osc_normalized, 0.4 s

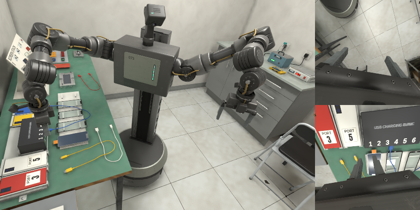R 624 -249 130, 0 0 -100, -66 -75 0, 30. L 369 517 271, 0 0 -100, 0 100 0, 110. Base. Camera 1064 299 765, -79 -14 -60, -27 95 14

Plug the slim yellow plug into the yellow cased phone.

[-0.005, -0.012, 0.001, 0.000, 0.000, 0.000, 0.46, 0.005, -0.005, -0.003, 0.000, 0.000, 0.000, -1.00, 0.120, 0.003, 0.077]
